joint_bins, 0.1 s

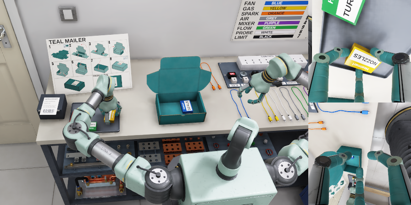R joints 116 60 -84 115 -105 109 54, 444 -251 1051, 25 25 -94, -85 51 -9, 40, tips 0 -28 147, 24 14 147, -24 14 146. L joints 87 53 -84 84 -129 110 45, 559 373 845, 7 -1 -100, 65 76 4, 51, tips 0 34 146, 27 -16 145, -30 -19 146. Torso joints 250. Base. Camera -416 333 1977, 67 -13 -73, -14 -99 4

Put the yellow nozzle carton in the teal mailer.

128 128 128 128 128 128 128 71 128 128 128 128 128 128 128 128 128 134 128 127 128 128 134 125 65 128 128 128 128 128 128 128 128 128 128 128 128 128
